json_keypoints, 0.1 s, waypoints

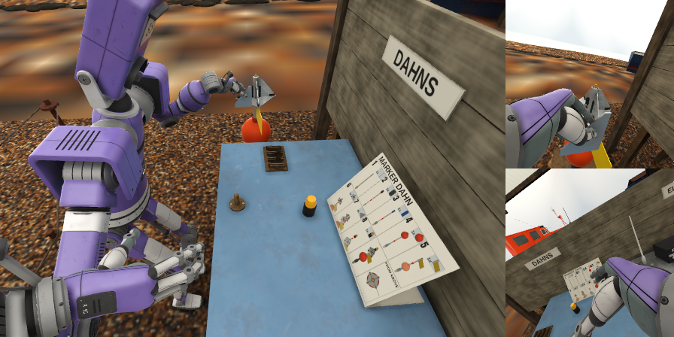R 262 -402 1290, 27 84 -47, 95 -31 0, 96, tips 15 -12 123, 21 106 124, 4 106 125, -13 107 122. L 399 490 1069, 70 10 -71, 9 -99 -5, 0, tips 15 -41 124, 24 -54 125, 5 -54 125, -10 -42 56. Base. Camera 404 -607 1658, 2 71 -71, 100 -4 -2
{"right": {"points": [230.1, -503.1, 1346.2, 207.2, -384.5, 1290.0, 317.6, -420.1, 1289.6], "thumb": [15.0, -12.1, 123.0], "index": [21.1, 105.7, 124.2], "middle": [4.0, 106.4, 125.3], "ring": [-12.5, 106.7, 121.6]}, "left": {"points": [314.6, 478.1, 1153.9, 399.5, 480.1, 1068.6, 397.8, 500.0, 1069.7], "thumb": [15.1, -41.3, 123.8], "index": [23.5, -54.2, 124.9], "middle": [5.1, -53.9, 124.7], "ring": [-10.0, -42.2, 56.0]}, "base": [0.0, 0.0, 0.000]}

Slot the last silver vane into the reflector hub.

{"right": {"points": [230.0, -502.7, 1346.2, 207.8, -383.9, 1290.1, 318.1, -419.7, 1290.6], "thumb": [14.9, -12.0, 123.1], "index": [21.1, 105.6, 124.3], "ring": [-12.6, 106.7, 121.6]}, "left": {"points": [288.0, 572.7, 1194.2, 372.6, 571.1, 1108.5, 371.8, 591.3, 1109.8], "thumb": [17.4, -58.9, 115.7], "index": [21.7, -45.7, 121.3], "middle": [5.0, -45.2, 120.2], "ring": [-10.0, -41.8, 56.7]}, "base": [0.1, -0.5, 0.000]}
